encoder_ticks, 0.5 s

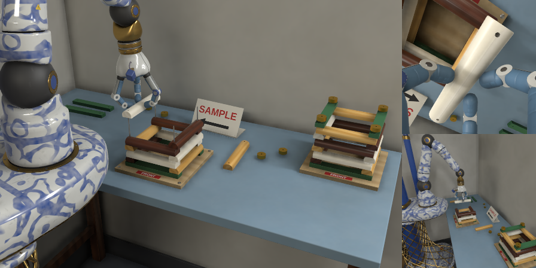R joints -32 10 -29 136 0 35 -99, 368 7 958, 2 -8 -100, -22 97 -8, 30, tips 0 -27 133, 16 12 131, -18 12 131. Torso joints 563. Base. Camera -430 -826 1463, 70 55 -46, 61 -79 0
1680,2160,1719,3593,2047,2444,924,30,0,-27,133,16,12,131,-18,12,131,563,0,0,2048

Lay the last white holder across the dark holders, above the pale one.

1692,2187,1729,3601,2068,2411,907,16,0,-21,130,14,8,129,-17,9,130,563,0,0,2048
